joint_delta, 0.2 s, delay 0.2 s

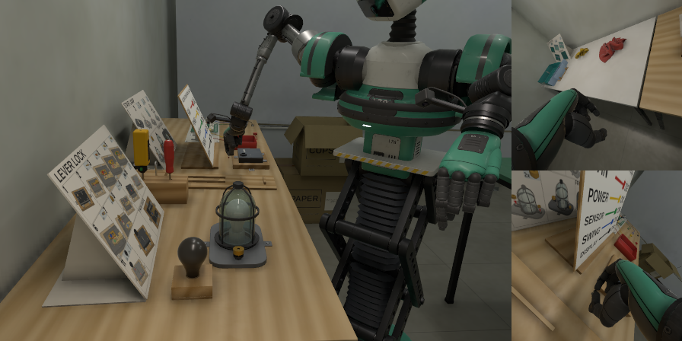R joints 45 131 -106 128 44 -59 152, 5 -604 75, -3 -4 -100, -59 -81 5, 0, tips 18 35 106, 19 54 108, 7 44 65, -10 41 58, -22 41 53. L joints 57 75 -51 127 57 -74 50, 459 258 240, 0 0 -100, -100 0 0, 15, tips 15 -26 125, 15 -68 126, 6 -43 74, -10 -40 66, -21 -39 59. Torso joints 310. Base. Camera 1096 363 488, -76 -58 -31, -62 79 4

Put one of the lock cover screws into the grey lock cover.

R510560404466559549529500t500504498i501496497m500500502r500501502l501499502 L500499500499499500500501t500500500i500500500m500500500r500500500l500499499 B500500500
